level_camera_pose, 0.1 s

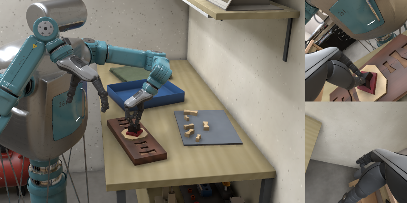R -180 434 1034, 0 100 0, 91 0 -41, 96, tips 15 -12 123, 21 106 124, 4 106 125. L -68 683 1434, 0 100 1, 93 0 38, 0, tips 15 -37 124, 16 -57 126, 6 -44 74. Base. Camera 1588, 0 38 92, 100 -1 0
R455608508500600500591500459096t500500500i500500500m500500500 L483671608500600501593500538000t500500500i500500500m500500500 B500500500

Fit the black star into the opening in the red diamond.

R455609508 L483674608500600501593500538000t499500500i500500499m500500501
